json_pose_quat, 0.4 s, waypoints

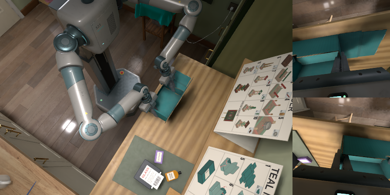R 590 -201 937, 47 -6 -88, 3 100 -5, 9. L 602 19 934, 47 -4 -88, 2 100 -4, 3. Base. Camera 707 -497 2053, -20 30 -93, 85 52 -1
{"right": {"position": [0.590, -0.201, 0.937], "rotation": [0.245, 0.008, 0.969, -0.028], "gripper": 0.009}, "left": {"position": [0.602, 0.019, 0.934], "rotation": [0.243, 0.008, 0.970, -0.020], "gripper": 0.003}, "base": [0.000, 0.000, 0.000]}

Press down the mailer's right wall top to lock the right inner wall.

{"right": {"position": [0.590, -0.198, 0.929], "rotation": [0.242, 0.007, 0.970, -0.014], "gripper": 0.000}, "left": {"position": [0.601, 0.020, 0.924], "rotation": [0.240, 0.008, 0.971, -0.001], "gripper": 0.000}, "base": [0.000, 0.000, -0.001]}
